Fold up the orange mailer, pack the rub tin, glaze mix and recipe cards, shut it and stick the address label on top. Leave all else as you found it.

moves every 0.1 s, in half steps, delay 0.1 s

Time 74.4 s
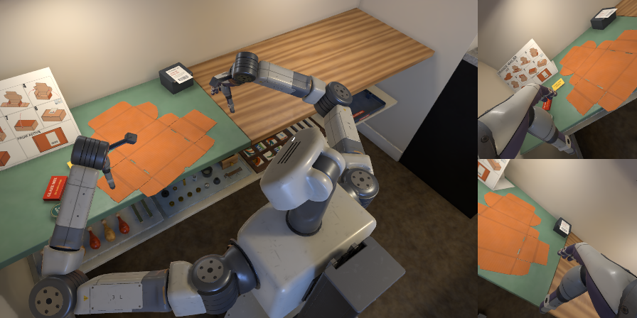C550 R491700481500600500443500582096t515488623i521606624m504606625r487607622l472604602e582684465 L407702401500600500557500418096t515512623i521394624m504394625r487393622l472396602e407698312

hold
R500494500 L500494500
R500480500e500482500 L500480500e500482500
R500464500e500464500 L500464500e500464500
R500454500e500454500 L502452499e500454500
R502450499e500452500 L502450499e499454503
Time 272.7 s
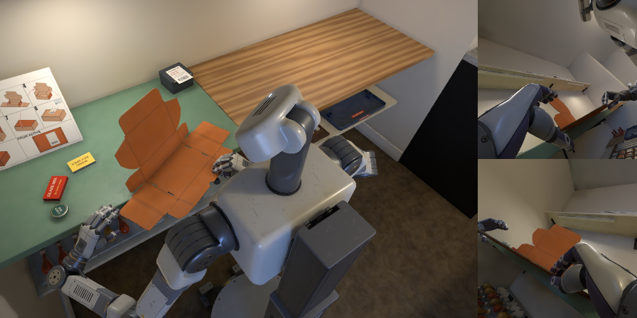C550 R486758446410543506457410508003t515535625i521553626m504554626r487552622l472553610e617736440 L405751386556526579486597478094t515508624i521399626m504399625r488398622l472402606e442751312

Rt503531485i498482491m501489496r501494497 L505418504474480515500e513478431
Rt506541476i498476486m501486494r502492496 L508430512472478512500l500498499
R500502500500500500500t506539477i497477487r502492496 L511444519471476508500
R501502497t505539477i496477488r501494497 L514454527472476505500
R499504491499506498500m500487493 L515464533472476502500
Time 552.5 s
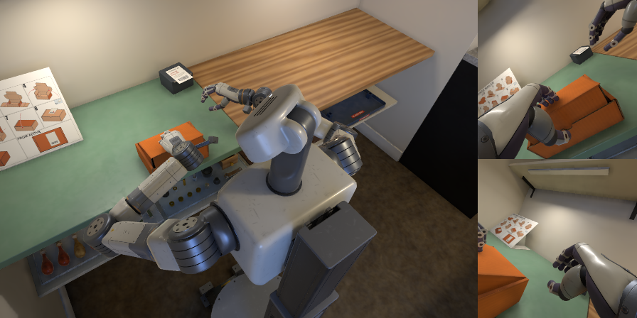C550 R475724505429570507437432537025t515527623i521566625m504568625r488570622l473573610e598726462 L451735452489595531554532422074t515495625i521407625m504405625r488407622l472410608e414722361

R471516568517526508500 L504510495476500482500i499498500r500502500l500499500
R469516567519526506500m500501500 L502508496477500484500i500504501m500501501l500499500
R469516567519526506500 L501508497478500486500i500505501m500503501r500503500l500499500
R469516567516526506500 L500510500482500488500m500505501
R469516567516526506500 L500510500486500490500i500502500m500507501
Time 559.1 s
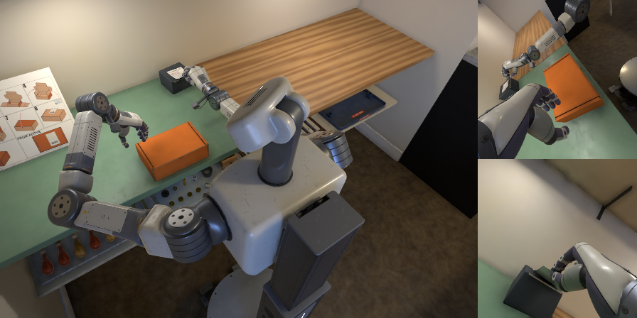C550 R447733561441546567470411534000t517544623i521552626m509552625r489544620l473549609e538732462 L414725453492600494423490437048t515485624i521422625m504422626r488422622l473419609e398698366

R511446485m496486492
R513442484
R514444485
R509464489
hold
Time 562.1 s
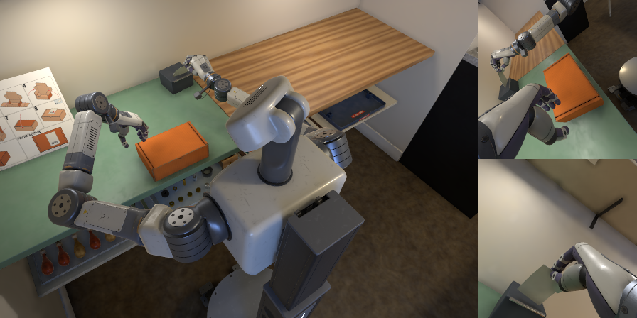C550 R450717557441545567470411534000t518544623i522552626m508551626r488544619l473549609e556724474 L413725453493600494423490437048t515485624i521422625m504422626r488422622l473419609e398698366

R505492415501506502500e540514495
R505490397501508502500m502487493e535522488
R506490392503508501500e526528482
R507490389503508501500e517530479
R507490389504508502500e509530477
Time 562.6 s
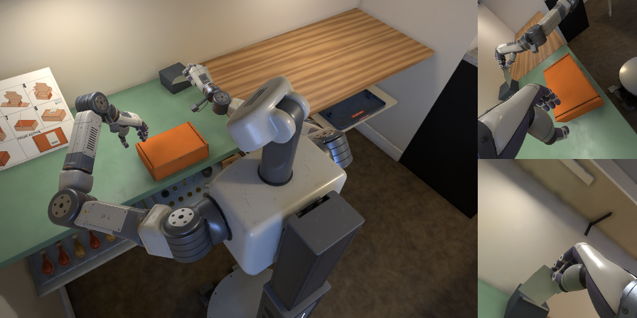C550 R452715535445543571473410534000t516544623i521552626m501551625r488544619l473549609e565727473 L414725453493600494423490437048t515485624i521422625m504422626r488422622l473419609e398698366

R506490387504508502500e499532474
R504490388504510502500e490534471
R502490390501510502500
R499494389501508502500
R497496389504506502500t503531482i497472484m504487492
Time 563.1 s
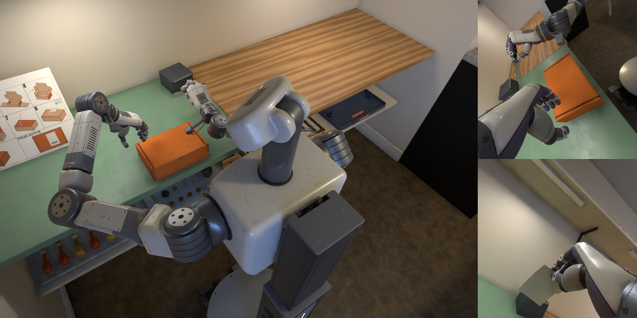C550 R454712506450541576478409534000t516544623i521552626m501551626r488544619l473549609e565736465 L413725453493600494423490437048t515485624i521422625m504422626r488422622l473419609e398698366

R491502390e465534459
R483508390503504501500e459530458
R480514395e456530453
R478518401501502502500e457522462
R483524422501500502500e471514471
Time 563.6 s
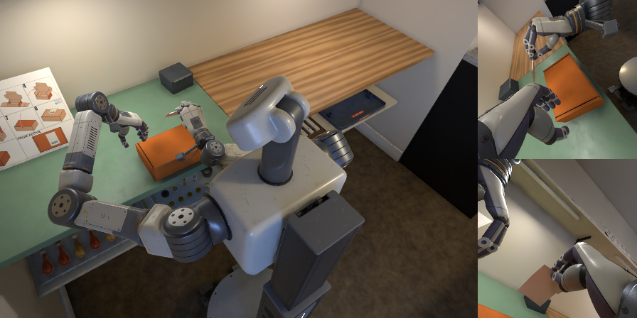C550 R451714477452538579480408533000t516544623i521552626m501551625r488544619l473549609e555745454 L413725453492600494423490437048t515485624i521422625m504422626r488422622l473419609e398698366

R492528450e487512477
R500532471t502531483m504487492e502512482
R504536481e510512486
R507536486 L511502509
R509534484 L530506523
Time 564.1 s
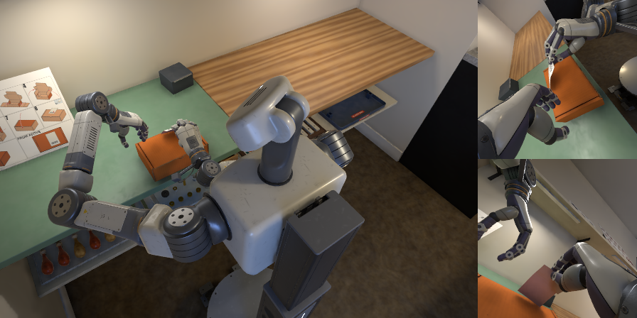C550 R449721463452537579481407532000t516543623i521552626m502551625r488544619l473549609e552748448 L413725453492600494423490437048t515485624i521422625m504422626r488422622l473419609e398698366

R511532485499500498500 L550508538
R511530485496500498500 L562508548
R511530485495500496500 L565512550
R510532486492500496500t501531483i497471483m503486491 L567518549
R508532490489500495500 L558522543
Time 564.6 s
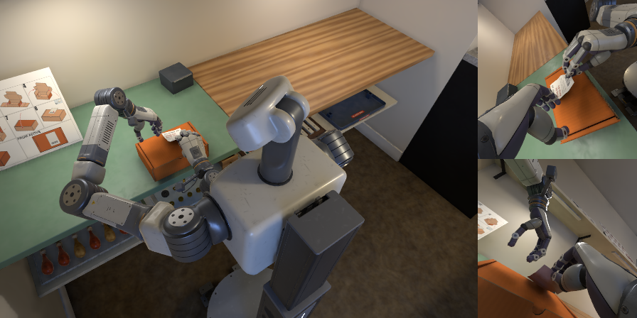C550 R452730459452540578479408534000t516543623i521552626m502551625r488544619l473549609e556751444 L426728463492599493423490437048t515485624i521422625m504422626r488422622l473419609e402700376

R504532492487500492500e507504493 L547524533
R504526495490500492500 L528520520
Rt500531483m500487492r501496498 L511510509
R499506503497500499500
Rt500532482m499489493r501494497
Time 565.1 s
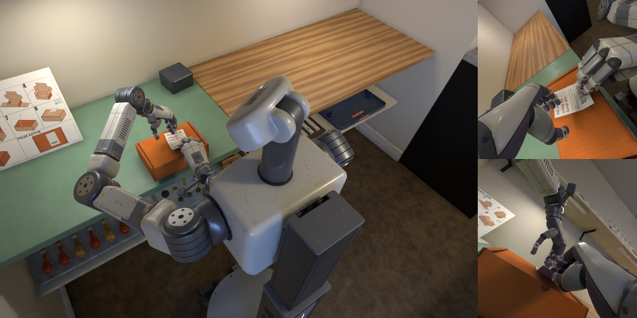C550 R454736457454548575475412541000t517542623i521552625m506550625r488548621l473549609e558753442 L437732470492599493423490437048t515485624i521422625m504422626r488422622l473419609e407702383

Ri497472484m498490495 L500500500
R501500502501496502500
R501494502508488504500
R502494503508482504500
R502496503502478503500
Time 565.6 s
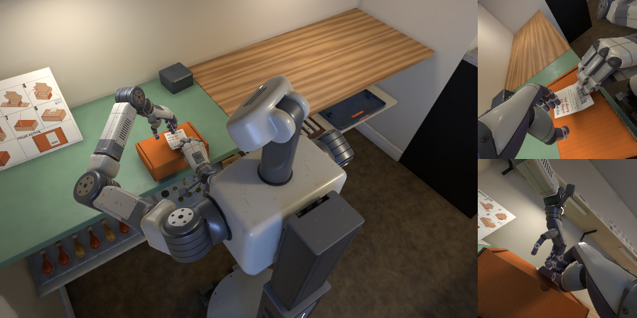C550 R454736457451546574474411538000t517542623i521551625m507550625r488546620l473549609e560752444 L437732470492600494423490437048t515485624i521422625m504422626r488422622l473419609e407702383

R501502502497482499500
R500508500492492496500
R498508501494498495500
hold
R499504503i497472483m498490494r501494497
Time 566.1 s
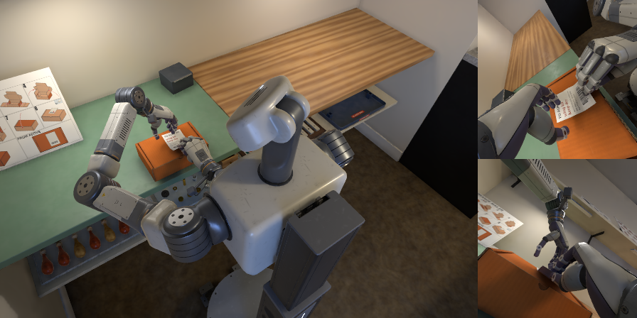C550 R454736457444548567469412536000t517542623i521551625m507550625r488546620l473549609e565750448 L437732470492600494423490437048t515485624i521422625m504422626r488422622l473419609e407702383

hold
hold
L498508501
Rr502493497 L498522501
L500532500
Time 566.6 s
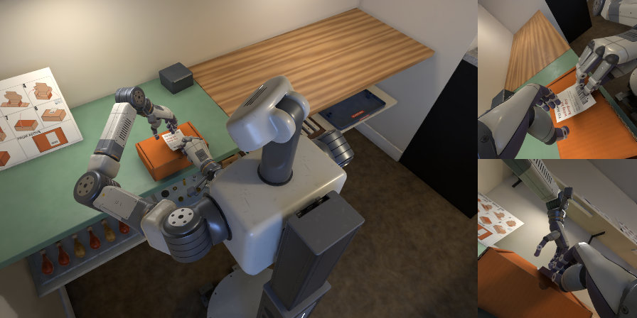C550 R454736457444548567469412536000t516542623i521551625m502550624r487546620l473549609e565750448 L437733470492600494423490437048t515485624i521422625m504422626r488422622l473419609e407702383

L500532500
Rm502491495r502493496 L500524500
hold
L497512499
Rt500534481r503492496 L497512499497500502500
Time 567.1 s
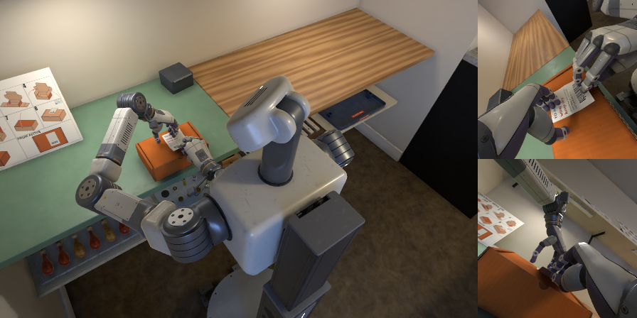C550 R454736457444548567469412536000t516541624i521550625m502549624r487544620l473549609e565750448 L437738470493600495423491437047t515485624i521422625m504423625r488422622l473419609e408705382

Rt500533482i498475485
R499502506t499517493i499487494m502496498r502496498
R497500507t501500500i500501500m500501500r500501500 Lm500498500
R497496507t500498500i500503500m500502500r499503500l499502500 Lm500497501
R495496506t500497500i499505500m499505500r499503499l500505500 Li500500501
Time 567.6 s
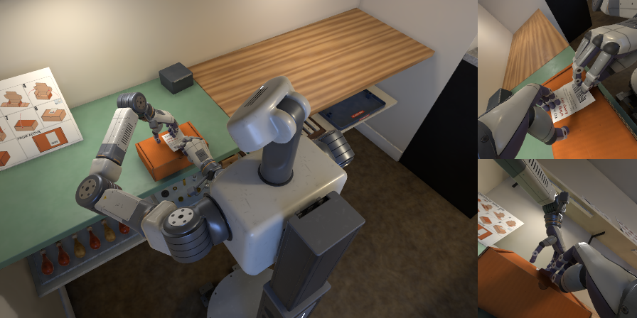C550 R454736457444548567469412536000t516539624i523550625m502550624r487544620l473549609e565750448 L437738470493600494423491436047t515484624i521422625m504423625r488422622l473419609e408705382

R497494502t499489500i500513500m498513500r498519502l500516500
R504494495t499487500i499512500m500513500r499517502l500515500
R509496489t499488500m502509501r501511501 Lm501497501
R515496480t499493499m502503501r503505500l501504500e505504497
R518496473m502500501e505506494 Lm500497501e497496499
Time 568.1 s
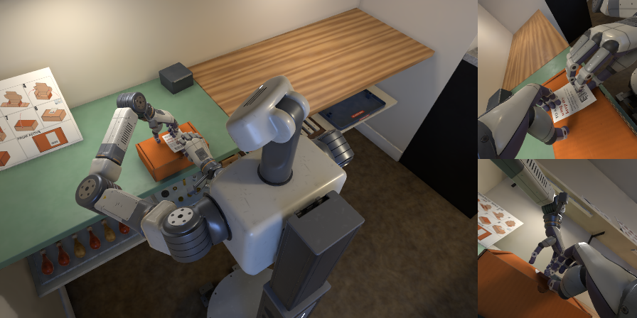C550 R454735457444548567469412537024t515526624i521564625m502564624r485562621l472565609e565750448 L437738470493600494423491437047t515484624i521423626m504423625r488422622l473419609e408705382

R519498470t499499499e508506490
R531496481497498499500t499501500m501500500e525500498 Li499498500m499497501
R553490503496496498500t500501500e555490516
R573486525496492498500t499502500e583474533 L497500499
R585482546498490497500t499503500e604456546 L498482501i499498500
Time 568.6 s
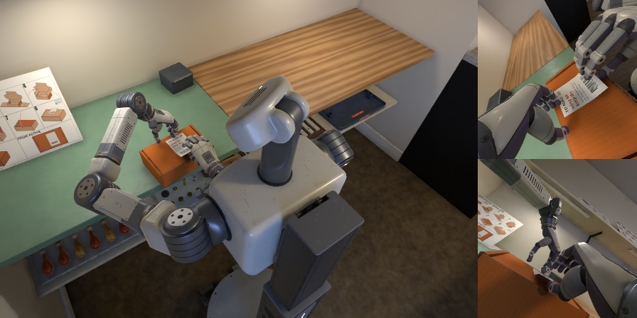C550 R462734453443549566468413537026t516523624i521565625m504564625r487565621l473566609e571750448 L437737470493600494423491437047t515484624i521423626m504421625r488422622l473419609e407704382

R584482563497490495500t499503500e613438552 L508470490m500501499
R579480570494490495500e611422550 L524474467i500500499m500502499
R574480573494490495500t499502500e611408543 L527494458
R574482573495490496500e610396534 L519518468i501501500m500501500
R567484570497492495500 L511532485
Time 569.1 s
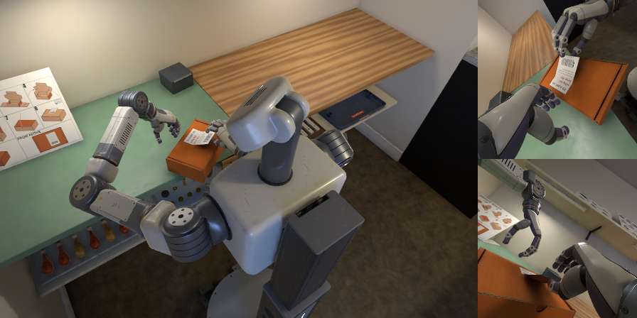C550 R483729468439554558461416537023t515527624i521565625m504564625r487565621l473566609e600733461 L440733465492599494423490437048t515484624i520422625m504421625r488422622l473419609e405703379

R557486563497494495500 L505534497
R538490542498496497500t499501501 L500510500
R518496516 L499478498
R504500502 L510464486
R500502500500500500500 L525474466
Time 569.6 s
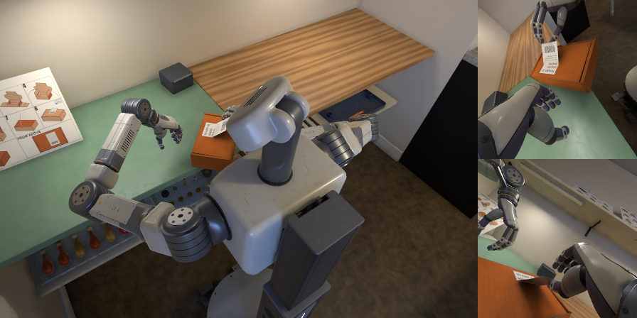C550 R495726481438557554456418537022t515528625i521565625m504564625r487565621l473566609e617713463 L442736462492599493423489437047t515484624i521422625m504422625r488422622l473419609e405705377

L528498459
R500500500t500500499 L519520470
L510532483
L504532495
L502522499
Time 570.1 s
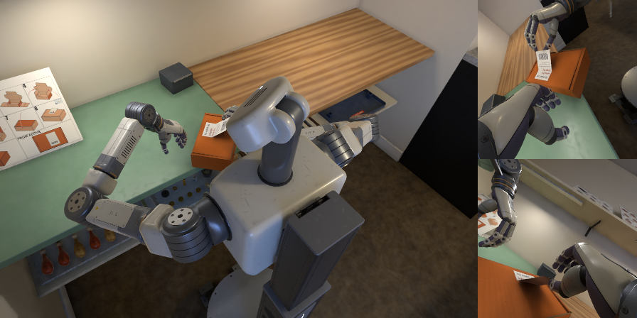C550 R495727481438557553456418537022t515528624i521565625m504564625r487565621l473566609e618713463 L447737455492599493423489437047t515484624i521422625m504422625r488422622l473419609e403707372

Rt501499500 L500510500
L500502500
hold
hold
R500502500495494493500 L501482502
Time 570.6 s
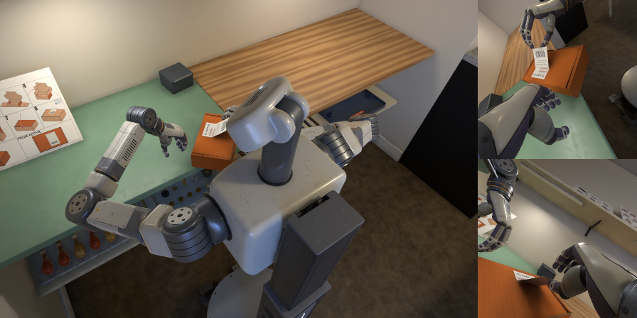C550 R495727481438557554456418537022t515527624i521565625m504564625r487565621l473566609e618713463 L447740455492599493423489437047t515484624i521422625m504422625r488422622l473419609e403708371

R499506503489488483500 L504452502
R501506504484484477500 L529448507
R501508504481480476500 L565466517
R501508504480480475500 L582488521
R501508504482480474500 L578502522e525498544
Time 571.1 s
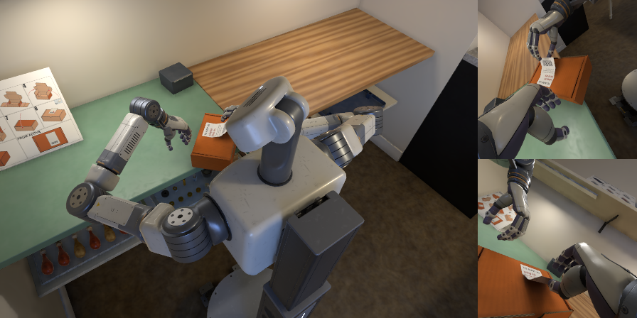C550 R495729481442571540441430539022t515527624i521565625m504564625r487565621l473566609e620705466 L453731457492599493423490437047t515484624i521422625m504422625r488422622l473419609e405705377

R499508503484482472500 L552514516
R497508502485482471500t500501500 L523524506502498499500
R496508501487482470500t499501500 L507534500
R497508502486482469500 L500534500
R497510502486484469500 L500526500
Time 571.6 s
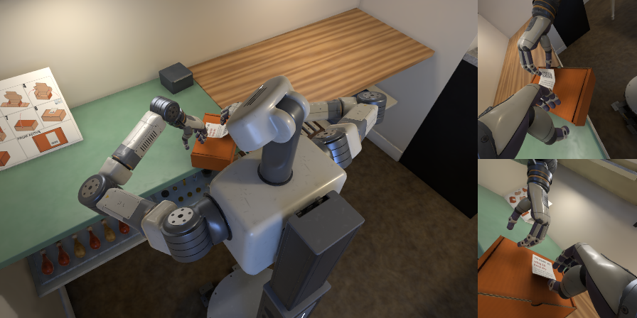C550 R495731482458588520419453536022t516528624i521565625m504564625r487565621l473566609e618694471 L465735460492599493424490436047t515484624i521422625m504422625r488422622l473419609e409707382

R497510502487484470500 L500512500
R496512501487484467500
R494512502489486466500
R494512502491486465500t499499500e448480530
R494512502491486465500e450482529 Li500498501
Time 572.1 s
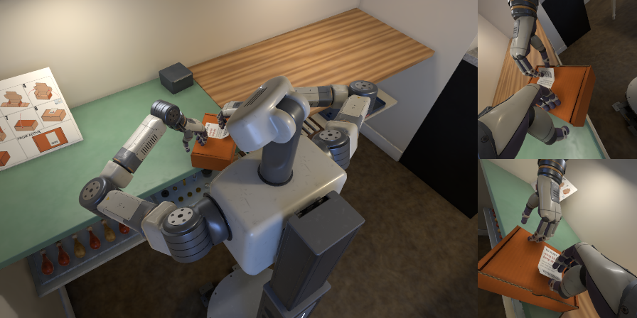C550 R495735481484599505405483527022t515528624i521565625m504564625r487565621l473566609e609690477 L465738460493600494424491436046t515484624i521423625m504423625r488422622l473419609e409708382

R493512500491488465500 Lm500498501
R493514500492490467500t500502500
R494516502494492473500
R496520501496494481500t501504499m500499499 Li499497500
R500516500t501512497i500496499m500497499r500495500l500495500
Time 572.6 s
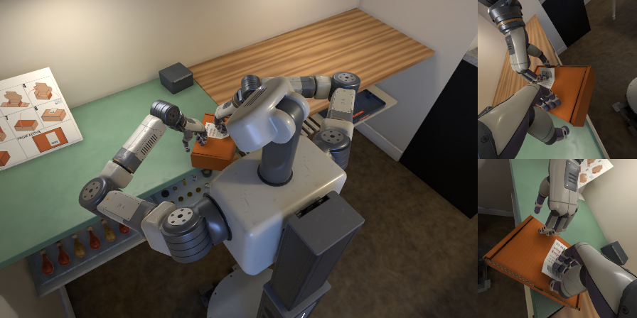C550 R495738481513599498402513517022t515528624i521565625m504564625r487565621l473566609e595687484 L465738460493600494424491436047t515484624i521423626m504422625r488422622l473419609e409709382

Rt502521494i500492498m500496500
R504514499t503528490i500487496m500494499
Rt503529489i500487496m501493499 Li500497500
R503518501498500497500t503523492i500490497
Rt502513496i500494498m500496499r500503501l499503501
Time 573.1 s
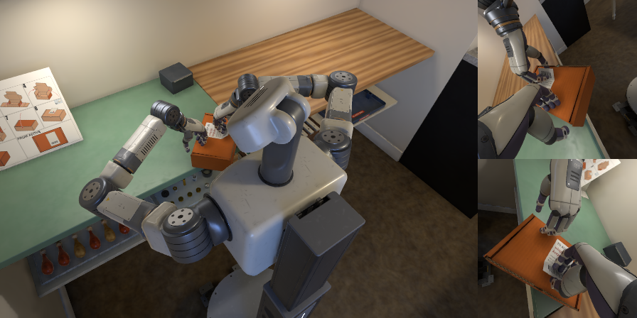C550 R495738481516599498402516515013t515536622i521562624m504565625r487560621l473562609e593686485 L465738460493600495424491436047t515484624i520423625m504422625r488422622l473419609e409709382

Rt501491503i500507501m500507500r500513501l500511502 Li501497500
Rt500471505i500521502m500515501r500524501l499522501
Rt500467504i500524501m500521501r500519500l500520499
Rt500468501i500526501m500520501l501513498
Rt500467499i500529500m500521501r500511499l501507498
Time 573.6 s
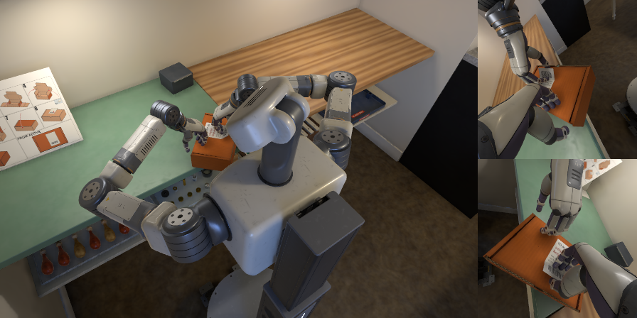C550 R494738481516599498402516515025t515529624i521567624m504572624r487577622l472582611e593687485 L465738460493600495424491436048t515484624i521422625m504422625r488422622l473419609e409709382

Rt500490499i500527499m500519501r500508499 Lm500498501
Rt500502500i500526498m500516500r500504500l500502500 Li500499500
Rt500506501i500522498m500513501
Ri500519498r500499500
Rt500502500i500516499m499507502
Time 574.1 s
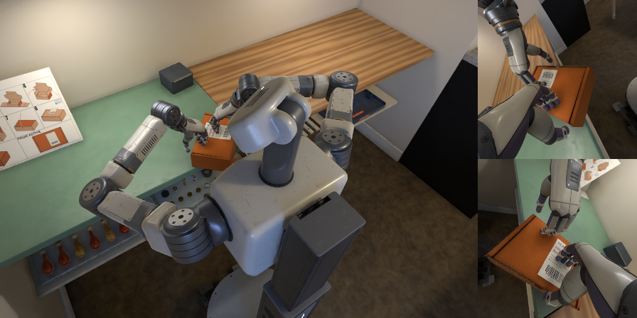C550 R495737481515599498402515515070t515505624i521588624m504591624r487588622l472589609e593686485 L466738460493600495424491436048t515484624i521421625m504422625r488422622l473419609e409709382

Ri500513499m499506502 Li500500501
Ri500510500m499505502
Ri501507499m500504501l500501500 Li500501500m501497501
Ri501505499m500504501 Li500501500
Ri501504499m500503501
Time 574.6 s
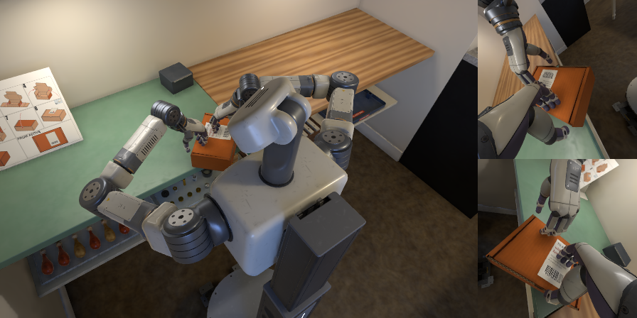C550 R495737481514599498402514515071t515507624i520594625m504591625r487588622l473589609e594686484 L466738460493600495424491436048t515484624i521421626m504422625r488422622l473419609e409709382

Ri501502500m499503501
Ri501501500m499502501
Ri501500500 Li500502500m500498501
Ri501499501m499502501
Ri501498501
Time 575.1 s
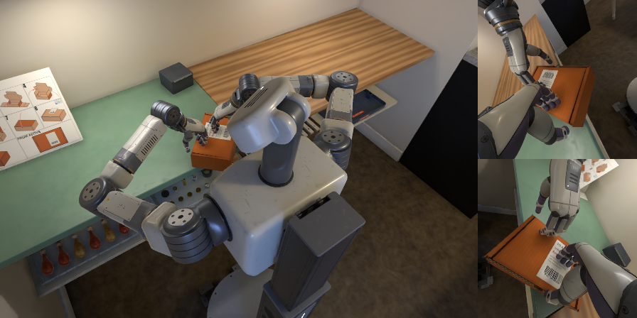C550 R494737481514599498402514515069t515507624i521592625m504588625r487588622l473589609e594686485 L466738460493600495424491436048t515484624i521421626m504422625r488422622l473419609e409709382

Ri501498501m499502501
Ri501497501 Li500502500
Ri501496501m499502501 Lm499498501
Ri501495501 Li499503500
Ri501495500
Ri501494500m499502500
R504510502i501493500
R503488501i501492501 Li500501499
R514478500m500501501 L495508503497500502500
R532478497i499501500m501498500 Lm500497501
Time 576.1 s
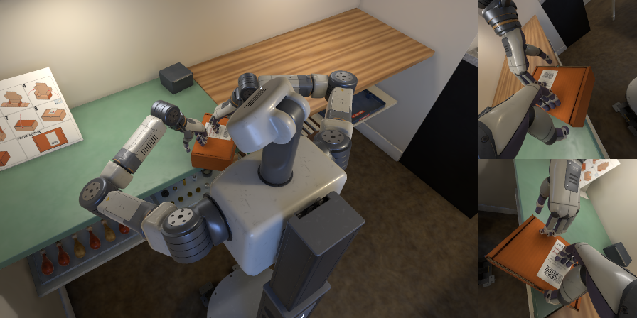C550 R495736481516599497402516515065t515507624i522585626m503590626r487588622l473589609e593686485 L466738460493600494424491436046t515484624i520424625m504423625r488422622l473419609e409709382

R538496496i499503499 Li500498500
R528514495 L497508499
R513526498 Lm499497501
R506530501i500501500
R501512502
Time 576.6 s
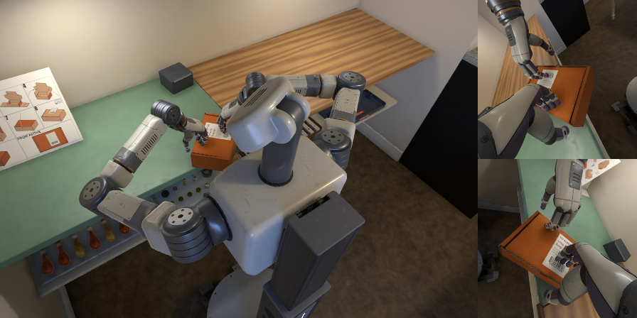C550 R502736480517598497403517515065t515507624i521586625m504588626r487588622l473589609e599685482 L466738460492600494424490436047t515484624i521423625m504423625r488422622l473419609e409708382

R501488502
R507478500m500499500
R521478498m500499500 Lm500497501
R525496498
R518514498
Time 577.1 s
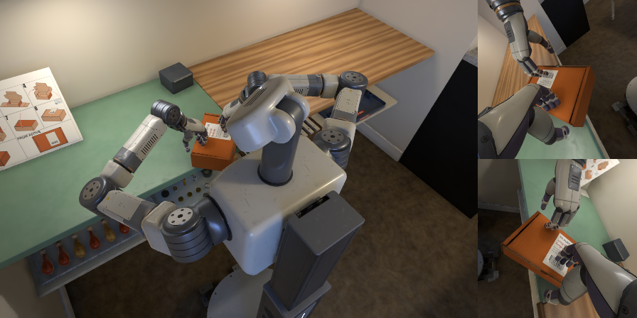C550 R504734479517598497403517515065t515507624i521587625m504587625r487588621l473589609e602685482 L466738460493600494424491436047t515484624i521422625m504422625r488422622l473419609e409708382

R510528500
R503530501
R498510501 L495488496i501500501
R500484500 L493460490m499496502
R497476492500498507500m500502500 L470448484502500499500m500500501
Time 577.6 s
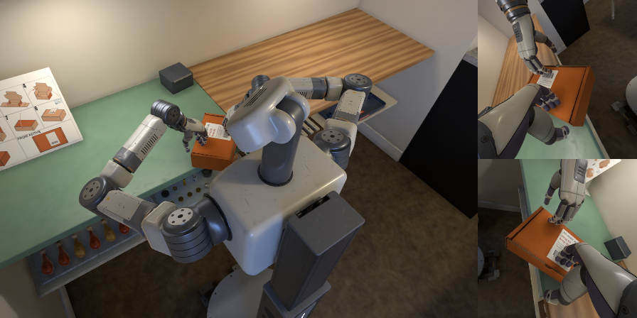C550 R507738479517599497403517515064t515507624i521586625m504586625r487588621l473589609e605686480 L465737459492599494424490436048t515484624i521422625m504420626r488422622l473419609e409708382

R494482477504496519500m500501500e525494488 L436458473502500496500m500502499
R495496465505494528500e539498479 L411476466504500495500m501503499
R493500461504492534500 L401490465505500494500
R490506461504492534500 L398496468505500494500m500501500
R489510459504490534500 L398496468503500493500
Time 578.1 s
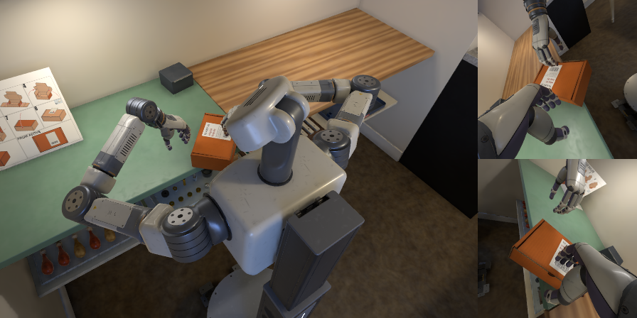C550 R505734473499600500401499511065t515507624i521587625m504587625r487588621l473589609e612685476 L448728453495600497423494436048t515484624i522422626m504422626r488422622l473419609e401705370

R484518455501490533500 L398496468503500493500
R482524452501490533500 L397496466504500495500
R480526453501488533500 L405496468504500495500
R481528455501488530500 L416498473504500495500
R487522467500492522500 L444498482
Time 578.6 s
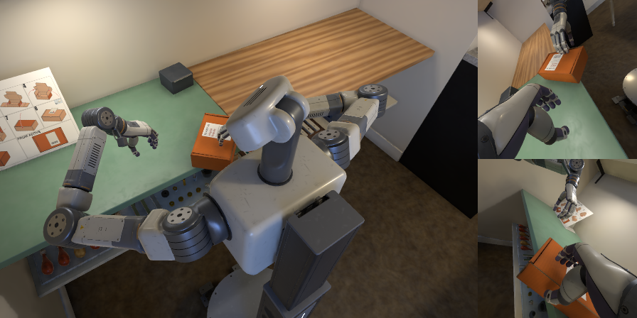C550 R499739461468595501405468501065t515507624i521587625m504587625r487588621l473589609e618690471 L422727444501600501423502436047t515484624i522422626m504422626r488422622l473419609e396704354

L476500492
R499502498 L496500501500500500500
hold
hold
hold
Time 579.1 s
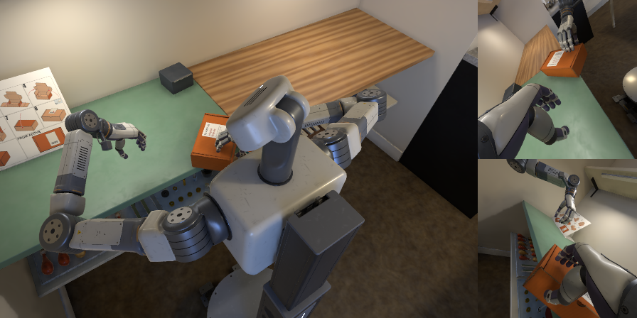C550 R497741457459591499409459498065t515507624i521587625m504587625r487588621l473589609e619693470 L415726442503600502423504436047t515484624i522422626m504422626r488422622l473419609e396703351

R482500505500506500500
R463500513500514500500
R452500515500516500500 L500502500
R452500515500518500500 Le498494497
R454500514501518502500
